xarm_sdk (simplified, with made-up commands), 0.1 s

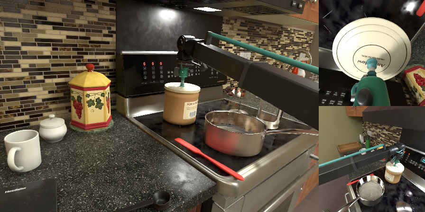R 746 -624 156, 0 0 -100, 0 100 0, 0. Camera 523 274 373, 32 -89 -32, -93 -36 7
arm.set_servo_cartesian([745.6, -624.3, 156.3, -180.0, 0.0, 180.0])
arm.set_gripper_position(0)

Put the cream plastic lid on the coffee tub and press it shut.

arm.set_servo_cartesian([744.8, -623.9, 158.9, -180.0, 0.0, 180.0])
